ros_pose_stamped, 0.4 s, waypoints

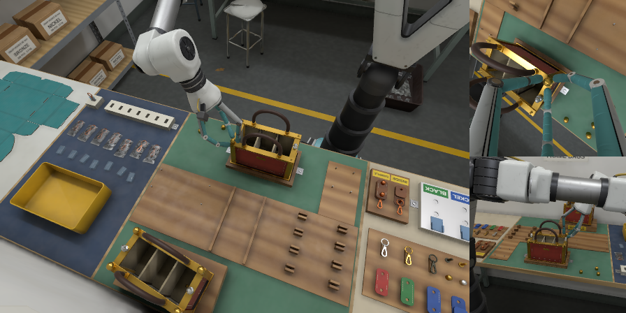R 418 -316 134, -6 40 -91, 9 -91 -41, 21, tips 0 -17 199, 15 9 199, -14 8 199. Base. Camera 773 -84 740, -44 -28 -86, -49 87 -4
pose: {position: {x: 0.4176, y: -0.3156, z: 0.1335}, orientation: {x: -0.977, y: -0.052, z: 0.020, w: 0.206}}
gripper: {position: 0.0213}
thumb: {thumb_x: 0.0000, thumb_y: -0.0168, thumb_z: 0.1993}
index: {index_x: 0.0152, index_y: 0.0090, index_z: 0.1993}
middle: {middle_x: -0.0145, middle_y: 0.0082, middle_z: 0.1992}
base: {forward: 0.0000, left: 0.0000, turn_left: 0.000}

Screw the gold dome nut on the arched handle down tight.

pose: {position: {x: 0.4179, y: -0.3150, z: 0.1337}, orientation: {x: -0.974, y: -0.084, z: 0.013, w: 0.208}}
gripper: {position: 0.0128}
thumb: {thumb_x: 0.0000, thumb_y: -0.0126, thumb_z: 0.1992}
index: {index_x: 0.0110, index_y: 0.0069, index_z: 0.1992}
middle: {middle_x: -0.0105, middle_y: 0.0061, middle_z: 0.1992}
base: {forward: 0.0000, left: 0.0001, turn_left: 0.000}
